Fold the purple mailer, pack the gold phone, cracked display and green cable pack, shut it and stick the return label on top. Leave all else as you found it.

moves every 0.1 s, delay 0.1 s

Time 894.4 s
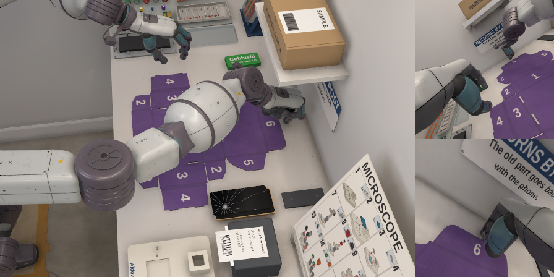C554 R560777472514599502598486515000t530554600i526560654m508555593e451707380 L478749510526597504405526486038t522471653i530413654m506413654e362732585

R485500499
R475500498e501493479 L500500500
R468499497e501492475
R464500495e500493472
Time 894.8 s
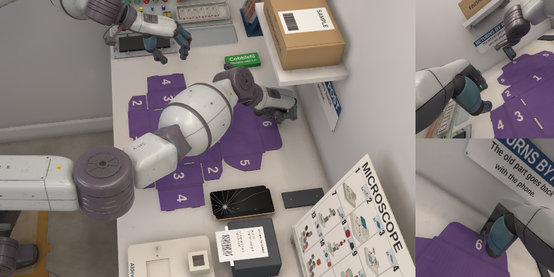C554 R553777471515599502598485515000t530554600i526560654m508555593e451706374 L478749510526597504405526486038t522471653i530413654m506414654e362732585

R463501495e499495473
R464501495e498496475
R464501495e498496478
R464501495e498496481
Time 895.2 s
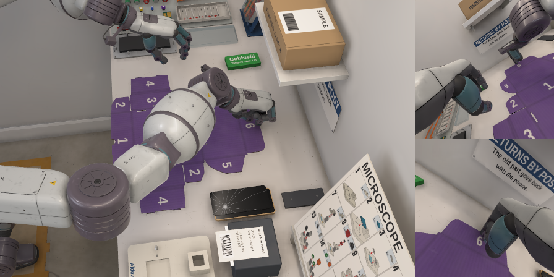C554 R537777469515599503598485515000t530554600i526560654m508555593e451704362 L478749510526597504405526486038t522471653i530413654m506414654e362732585

R464501495e497497480
R463501495e497498482
R464501495e497498483
R476490497500497502500e498493487
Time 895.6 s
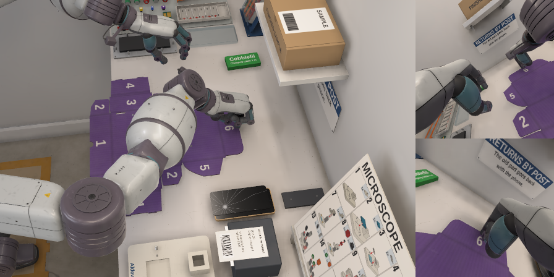C554 R522777466515599503598485515000t530554600i526560654m508555593e450702354 L478749510526597504405526486038t522471653i530413654m506414654e361732585

R492476500500493502500i500499500e498486488
R501474502500488502500e497485487
R501485502501484502500e497491487
R500495501502482502500
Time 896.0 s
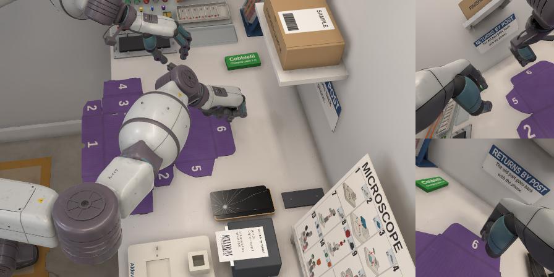C554 R517769466513599504595487527000t530554600i526559653m508555593e449698348 L478749510526597504405526486038t522471653i530413654m506414654e362732585

R500497501502481502500
R500497501502481502500
R499496502503481501500
R499496501504482501500e497498489
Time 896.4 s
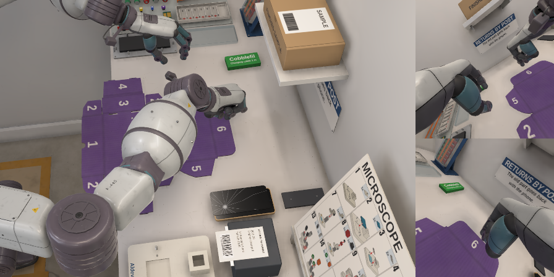C554 R517768467508599509585488552000t530554600i526559653m508555593e447697342 L478749510526597504405526486038t522471653i530413654m506414654e361732585

R500497501504482501500e497497490
R501497501503487500500
R501499500501494500500
hold
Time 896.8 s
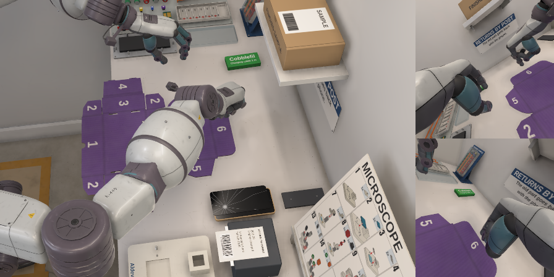C554 R516766468505599515572486568000t530554600i526559653m508555593e446696339 L478749510526597504405526486038t522471653i530413654m506414654e362732585

hold
hold
B495499500
B484499500
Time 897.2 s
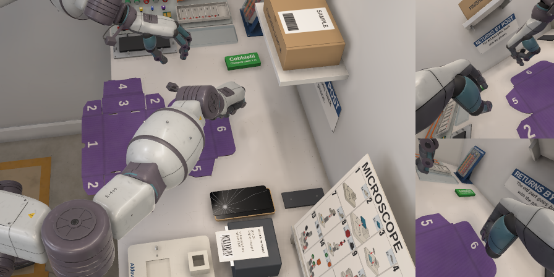C554 R516766468505599515572486568000t530554600i526559653m508555593e446696339 L478749510526597504405526486038t522471653i530413654m506414654e362732585

B470498500
B456496500
B446495500
B440495500
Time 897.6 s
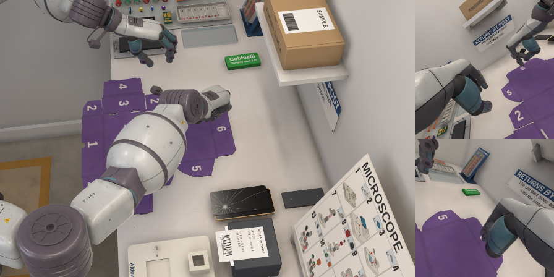C554 R503767465504599514572487568000t530554600i526559653m508555593e435697336 L464749507525597504404526486038t522471653i530413654m506414654e351732582

B439495500
B442495500
B448495500
B458496500
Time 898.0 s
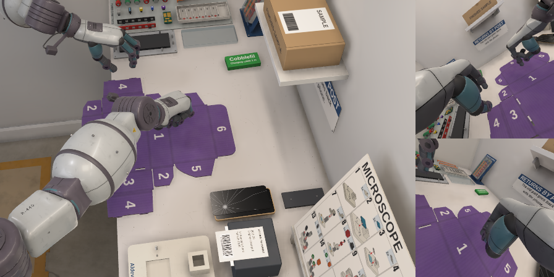C554 R477766459505599515572486568000t530554600i526559653m508555593e410697330 L439749501526597504405526486038t522471653i530413654m506414654e326732576

B470497500
B485499499
hold
hold
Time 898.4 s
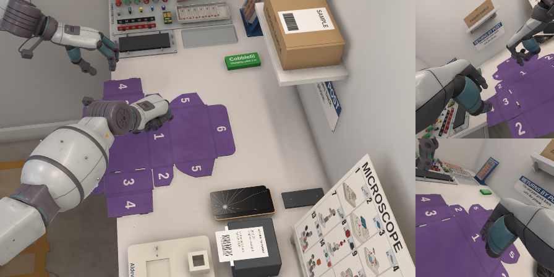C554 R466765456505599515572486568000t530554600i526559653m508555593e397697326 L427748497526596504405527486038t522471653i530413654m506414654e312732573

hold
hold
hold
hold
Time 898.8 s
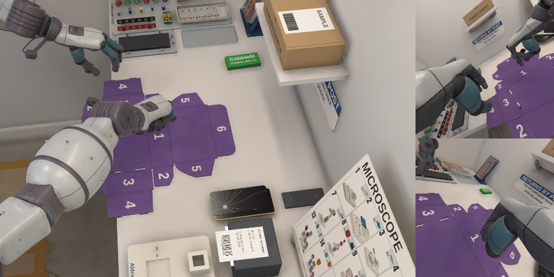C554 R467766456505599515572486568000t530554600i526559653m508555593e397697327 L429749498526597504404526486038t522471653i530413654m506414654e313732573

hold
hold
hold
hold
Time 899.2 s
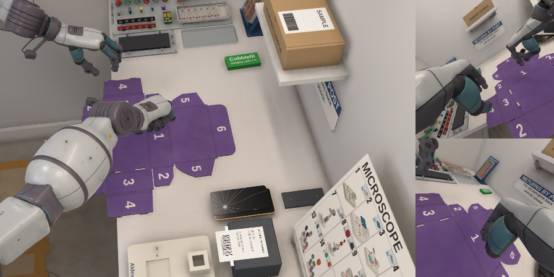C554 R467767456505599515572487568000t530554600i526559653m508555593e397697327 L429749498526597504404526486038t522471653i530413654m506414654e313732573

R499502502500490499500e500497501 L490507484500500496500
R500505505501480499500 L481515469501500491500
R501506506502477499500 L476519461501500489500
R500507505502476498500 L477519461501500490500
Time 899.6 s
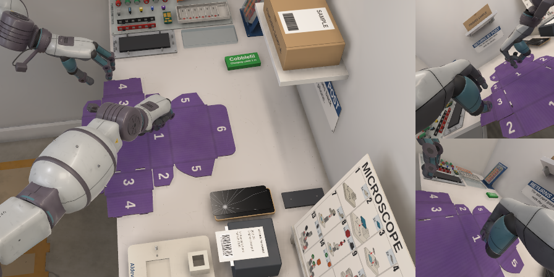C554 R467768457503599516558485580000t530554600i526559653m508555593e397697327 L424753490534594505407534486038t522471653i530413654m506414654e312735572

R500507506503475498500e499548507 L477519461502499490500
R500508506503474498500e499554514 L475521458502499489500e506532483
R499511505503474498500 L475524457501500489500e505536480
R499513506503476498500 L481531461501500490500e502539477
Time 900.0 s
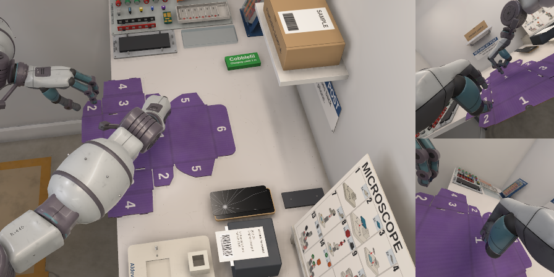C554 R466770460499598520524481595000t530554600i526559653m508555593e397714331 L414761472548587508414549487038t522471653i530413654m506414654e313748566

R499517505502482498500 L490539467501500492500e500538476
R500518503501490498500 L504542475501500494500e499532478
R501517500 L512538483501500496500e500524483
R500510500 L509522491
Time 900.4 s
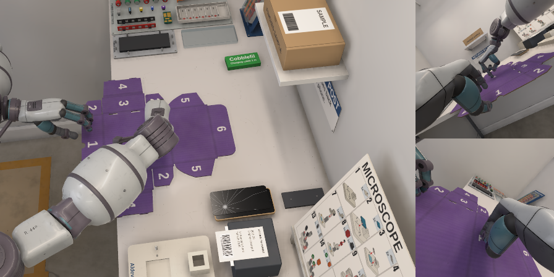C554 R466776462497597523502477597000t530554600i526559653m508555593e397724339 L413777460557581509419558488038t522471653i530413654m506414654e313764557

hold
hold
hold
hold
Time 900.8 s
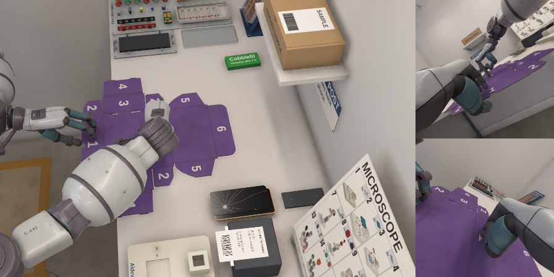C554 R466776462497597523502477597000t530554600i526559653m508555593e397725339 L414780458558581509420559488038t522471653i530413654m506414654e314767554

L502501501
L503501501
hold
hold
L509494502499500501500
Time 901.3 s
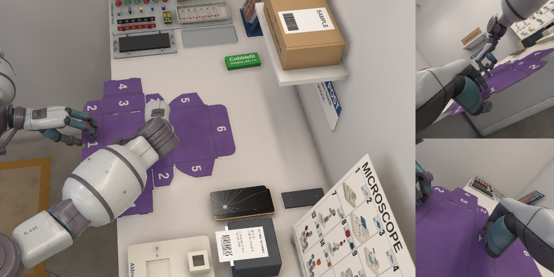C554 R466776462497597523503477597000t530554600i526559653m508555593e397725339 L414780458558581509420559488038t522471653i530413654m506414654e314767554

L516486503499500502500
L515473502500500504500e519486501
L512462502500500506500t500499500e525480500
L512457502499501507500t500498500e527477499
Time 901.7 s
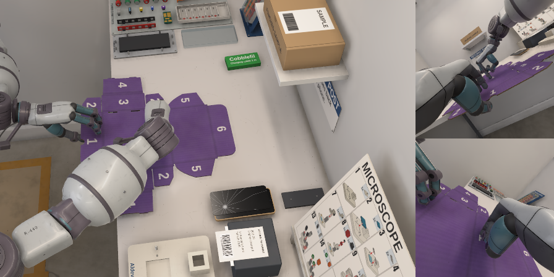C554 R466776462497597523503477597000t530554600i526559653m508555593e397725339 L419774459556583509418556487039t521472653i530413654m506414654e318764554

L515457503499500508500t500497500e528477498
L520459504499500508500e530476495
L525461503499500508500e531476493
L529464504499500507500t500497499e529477492
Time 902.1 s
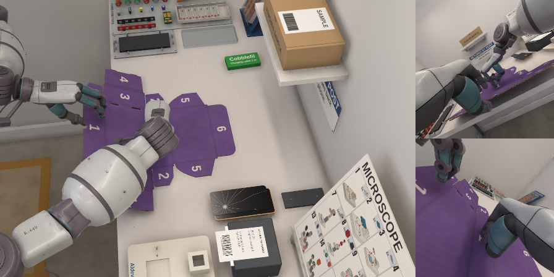C554 R466776462497597523502477597000t530554600i526559653m508555593e397725339 L425756460547588507413547487038t522472654i530413654m506414654e330754553

L527470504499500506500
L506494501500500501500
L482521498500500497500t500497500
L472538497500500496500e474521509
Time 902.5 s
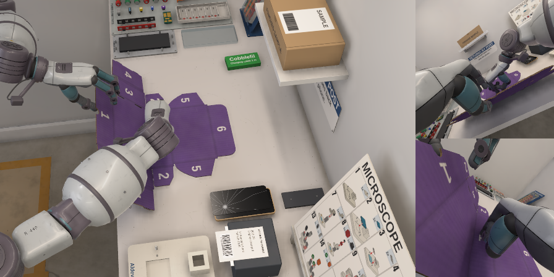C554 R466776462497597523502477597000t530554600i526559653m508555593e397725339 L433745461540592506410540486037t521471653i530413654m506414654e339747550

L475543497e474520508
L482546497500500499500e476520505
L484544497e477519503
Ri500501500 L474528496t499500500e481513503
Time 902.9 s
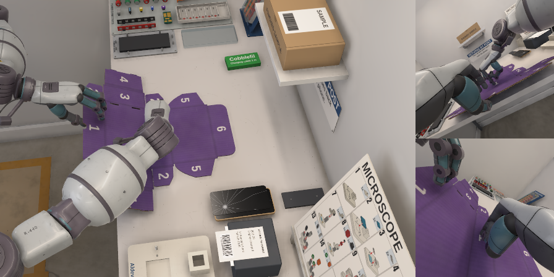C554 R466776462497597523502477597000t530554600i526559653m508555593e397725339 L422762460544590507411544486035t522469653i530413654m506414654e328756553

L465509495t500502500e486507504
R501509499i500502500 L475500497
Ri500503501 L492500499
Ri499505501 L501501500
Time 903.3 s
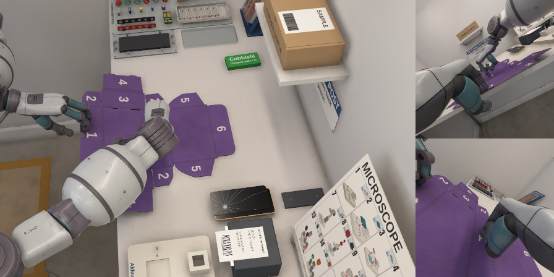C554 R466776462497597523502477597000t530554600i526560653m508555593e397725339 L410769458544589507412545486036t521470653i530413654m506414654e321760555

hold
R500507499499501500500i499503501 L501498503500500501500t500502500i500498500m500498500
R496497496500504500500i500496499 L502485516499500506500t500505500i500495500m500494500
R491486492501508499500i501494498 L504470530499500512500t500509500i500492500m500491500
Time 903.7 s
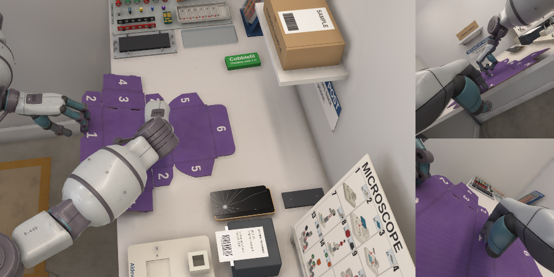C554 R466776462497597523503477597000t530554600i526561653m508555593e397725339 L410769458543590507411544486038t521471653i530413654m506413654e321760555

R486484487502512498500i501494498 L506461536498500515500t500511500i500490500m500489500e503459522
R481491483504515498500i500500501 L511462535498500514500i500492500e505460518
R479499481505516498500 L526470529499500512500
R480501481506516498500e485485455 L541480522499500511500
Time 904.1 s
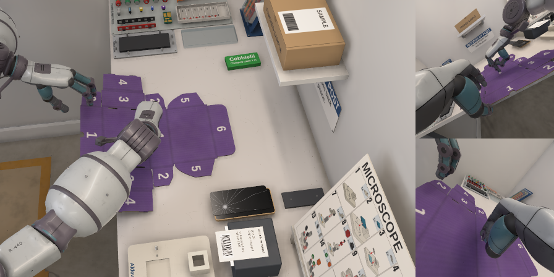C554 R461772457503597526518474595000t530554600i526557652m508555593e394721324 L413754472526596504405526485059t521481653i530403654m506402654e322745563

R482504483506515499500i500501501 L551488515499500508500
R482508485505513500500 L553493510499500506500
R488512492504507500500 L554496508500500505500e530492482
R495515497 L554496507500500504500
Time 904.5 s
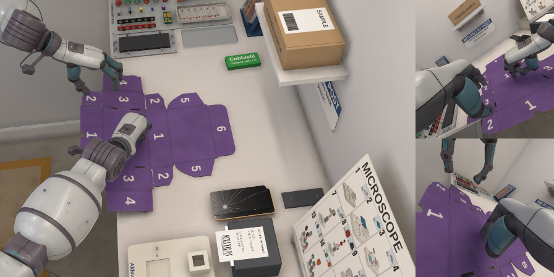C554 R453774450511594532538466586000t530554600i526560654m508555593e388716308 L431748479513599502402513485062t521483653i530401654m506401654e333740558

R500513500 L555497508500500504500
L555497508500500504500
L555497507500500504500
L555499504500500503500e531487473
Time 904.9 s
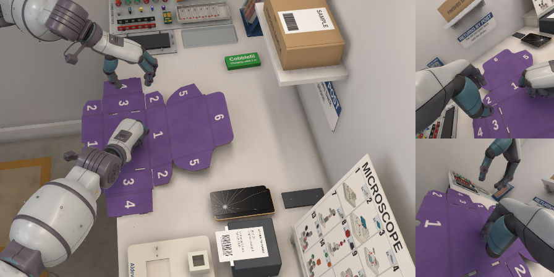C554 R452777449512593534539464585000t530554600i526559654m508555593e387718307 L454746483505600501401505485062t521483653i530401654m506401654e346736549

Ri499500500 L555502501500500503500e531486471
L555505497500499503500e532487466
L555509492500499503500e533488460
L554511488500500503500e533486456
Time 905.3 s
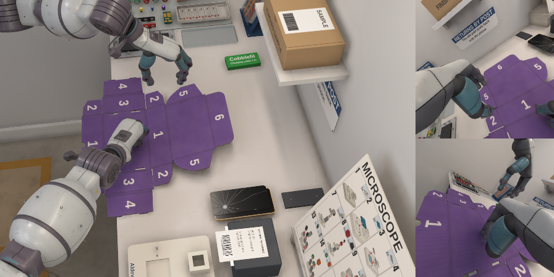C554 R451777449512593534539464585000t530554600i526560654m508555593e387718307 L477746483497600499401497485062t521483653i530401654m506401654e360730536

L553512486500500503500e532485452
L552512486501500503500e531481448
L548512487501500502500e528478448
L543511488501500501500
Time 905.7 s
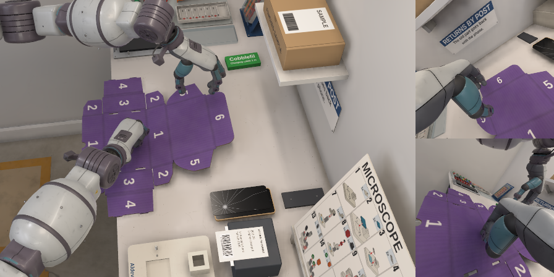C554 R452777449512593534539464585000t530554600i526561654m508555593e387718307 L499751478490599498402490485062t521483653i530401654m506401654e375722515

L534509491501499501500
Ri500498499 L518506495
hold
hold
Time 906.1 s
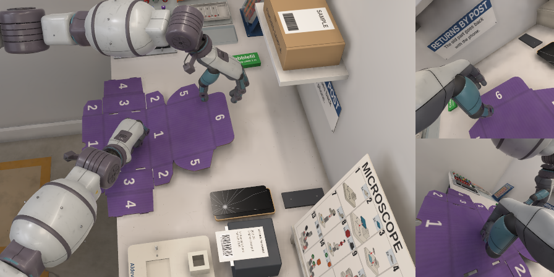C554 R452777449512593534539464585000t530554600i526561654m508555593e387718307 L512753474487599497402486485062t521483653i530401654m506401654e383712495

Ri500499500
Ri500501500 L501501499
Ri499500500
Ri500498499 L501502499
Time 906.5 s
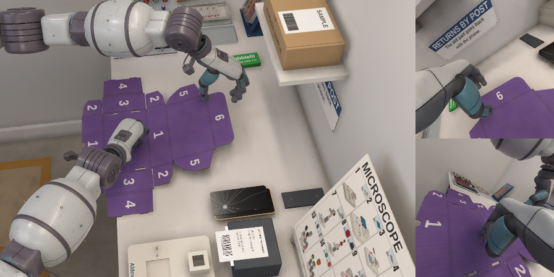C554 R452777449512593534539464585000t530554600i526561654m508555593e387718307 L512754475488599498402488484062t521483653i530401654m506401654e383713496

Ri499500500 L503515501500500501500
Ri500499500 L505532501499501502500
L501534500499500502500
Ri500498499 L494524499500500502500
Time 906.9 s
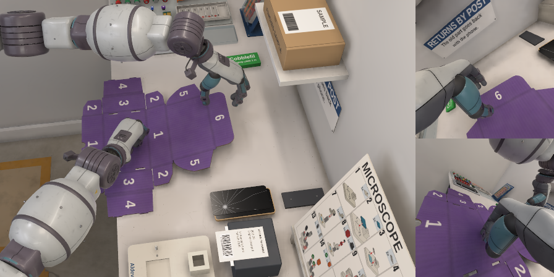C554 R451777449512593534539464585000t530554600i526561654m508555593e387718306 L513760475487599498402486485062t521483653i530401654m506401654e383715493

Ri500496499 L488511499
R501502500499501500500 L484504499
R508491501i501495498 L488501499
R519477503500501501500i501495498e506487507
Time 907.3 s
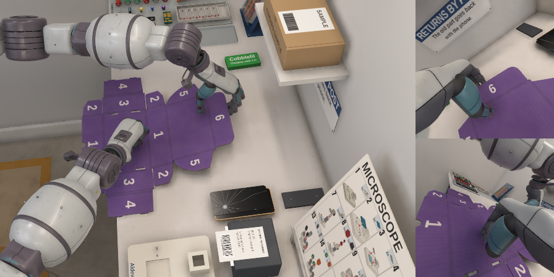C554 R452777449512593534540464585000t530554600i526560654m508555593e387718307 L508766474485599498402485485062t521483653i530401654m506401654e381722498

R533474505502502500500i500498499e509488514
R543481507502503500500i499503501e511497522 L500500500
R548488507502504500500i499504502e511503525 L500504500
R549490508502504500500e511505528 L501509501
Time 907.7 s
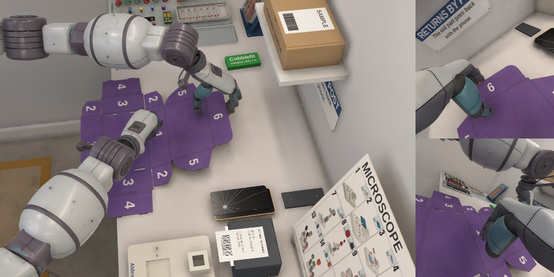C554 R464768451513593535542463583000t530554600i526556652m508555593e390715312 L507766474485599498402485485062t521483653i530401654m506401654e380722500

R546502507502503500500i500500501e510512530 L502511500
R542516506i500500501e508520532 L501510500
R529526504e504522525 L500511500
R515526502e500517514 L501510500
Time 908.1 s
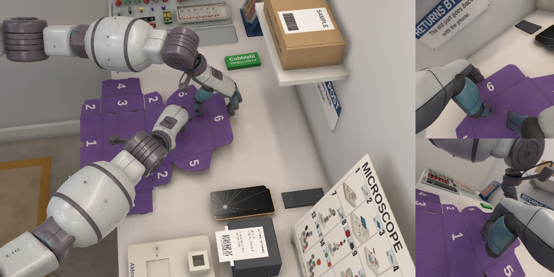C554 R483769455513592537545462581000t530554600i526560654m508555593e394720325 L507770474485599498402485485062t521483653i530401654m506401654e380724499

R505523500i500502501 L501507500
R501522499500501499500i499504502 L499501499
R500518499i499503501 L493493498500500496500i500503500
Ri499501500 L486485498501500492500
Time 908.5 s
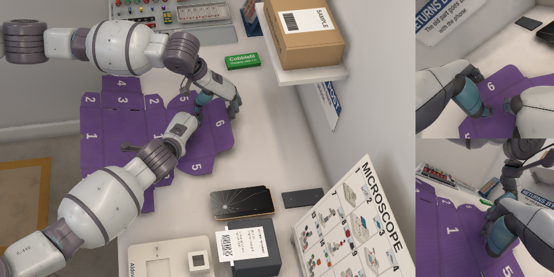C554 R487776455514592537545461580000t530554600i526558653m508555593e394726329 L507773474484599498402484485064t521483653i530398655m506401654e380725498

L480485499501500490500i500505500e480518543
Ri500502501 L475488498501500491500e479516541
Ri499503501 L472493497500500494500i500504500
L474497495500500497500m500502500
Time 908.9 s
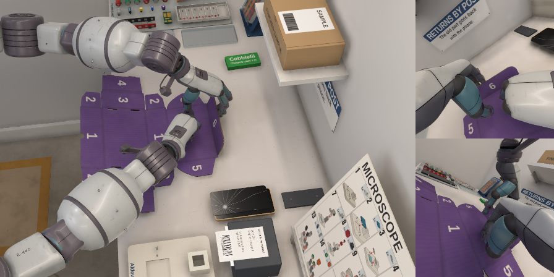C554 R487777455514592538545460580000t530553600i526559653m508555593e394727329 L500768473497600500401497485064t521483653i530399655m506399655e372732514

Ri499502501 L495502499500500499500i500505500m500503500
L522506503
L535505505
Ri499500500 L534504504
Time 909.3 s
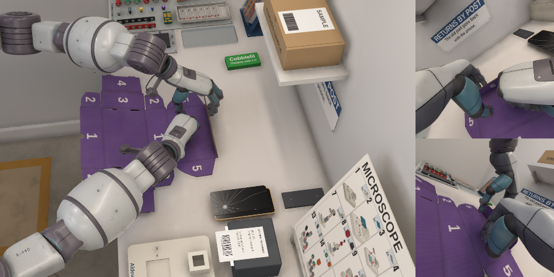C554 R487777455514592538545460580000t530554600i526560654m508555593e394727329 L497767473501600500401501485062t521483653i530402655m506401655e370735517

Ri500501500 L523486504500500501500m500499500
L513465503500500503500i500500499e512470488
L502453503499500506500i500498500
Ri499503501 L495453503499500510500i500497500
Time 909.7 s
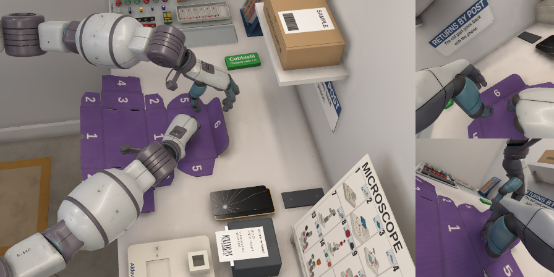C554 R487777455514592538545460580000t530554600i526559653m508555593e394727329 L507761474498600500401498485061t521483653i530404655m506401655e376726508

L495469503499500508500
L499488500
Ri500502500
L502503501
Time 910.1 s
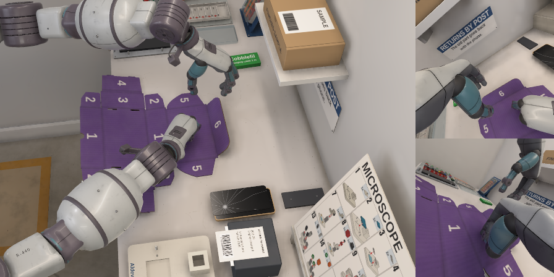C554 R487777455514592538545460580000t530554600i526560654m508555593e394727329 L504746474489599498402488485062t521483653i530401655m506401655e380716505

Ri500501500
Ri499503501
hold
L502503501
hold
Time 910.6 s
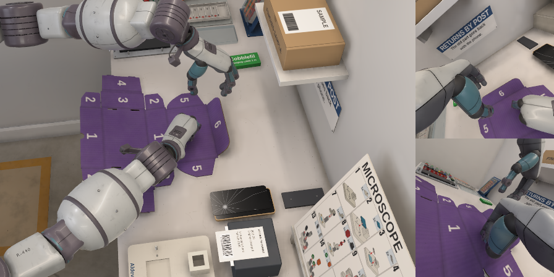C554 R487777455514592538545460580000t530554600i526560654m508555593e394727329 L504747475489599498402488485062t521483653i530401655m506401655e380716505

hold
Ri499502500
hold
R499503499
R494486493499499500500i499503501
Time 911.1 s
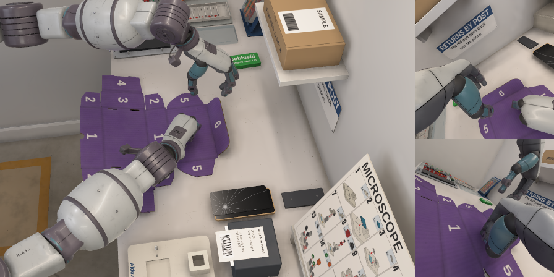C554 R487777455514592538545460580000t530554600i526559653m508555593e394727329 L505747475489599498402488485062t521483653i530401655m506401655e380716505

R486474484500497499500i499503501e495484474
R475476472501495499500i500501500
R467487463501493499500i500498500
R465495459501493499500
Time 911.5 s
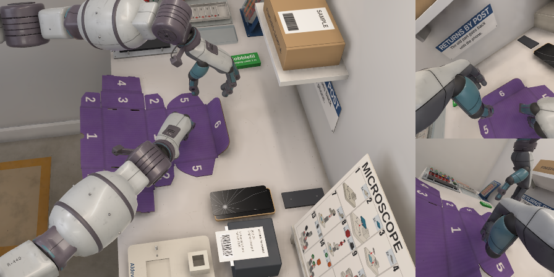C554 R482770449514591538542460581000t530554600i525562654m508555593e392723319 L505747475488599498402488485062t521483653i530401655m506401655e380716505

R466495460501493499500e475504454 L501501494
R465496461501492500500e474504457 L502501480
R464494460501492499500e472506459 L503500467
R464495459502493499500e470506460 L504500461
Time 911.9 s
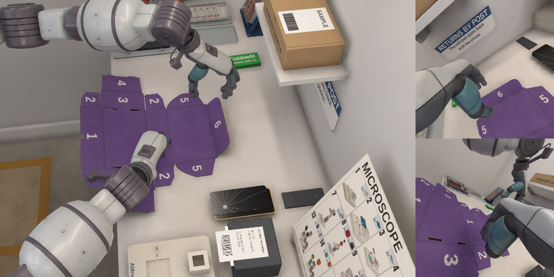C554 R467767432512591540533458585000t530554600i526560654m508555593e381725300 L505747472488599498402488485062t521483653i530401655m506401655e380716503

R466499461502493500500e470506464 L504499460
R471510465501493500500e472508470 L504500461
R478519474501495500500e478512480 L503501468
R489526486 L502502483
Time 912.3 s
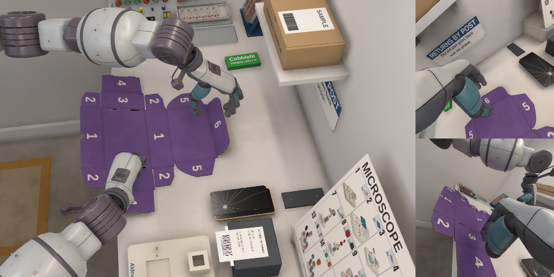C554 R453767416511589544524455586000t530554600i526560654m508555593e369727284 L507747455488599498402488485062t521483653i530401655m506401655e383714492

R497527496
R500525501
R500518501
R499510499
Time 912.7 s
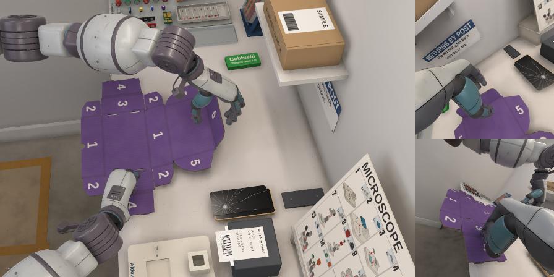C554 R450777412509589545522454586000t530554600i526560654m508555593e365733283 L508747451488599498402488485062t521483653i530401655m506401655e384713489

hold
hold
Ri501497499
R500509501i501497499
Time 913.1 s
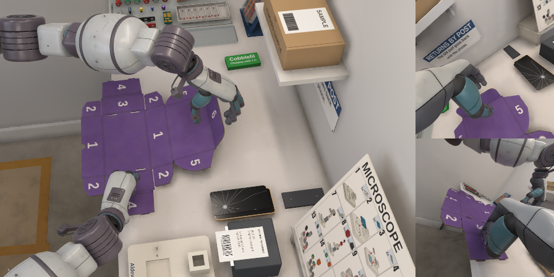C554 R450778412510589545522454586000t530554600i525562654m508555593e365734282 L507747450488599498402488485062t521483653i530401655m506401655e384714489

Ri501496499 L501502500
L504516497500500501500
L508534494
L509547494500500502500
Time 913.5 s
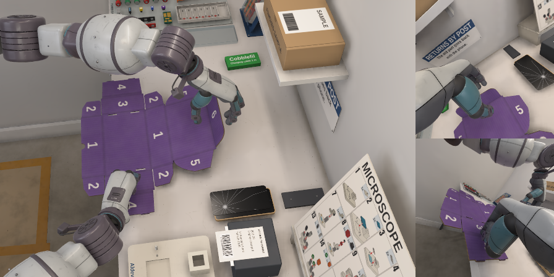C554 R450777412510589545522454586000t530554600i526561654m508555593e365734283 L508749450488599498402488485062t521483653i530401655m506401655e384714488

Ri500495498 L505549497500500502500
L496538499500500502500
Ri501494498 L488525499e494518515
Ri501494498 L484511498
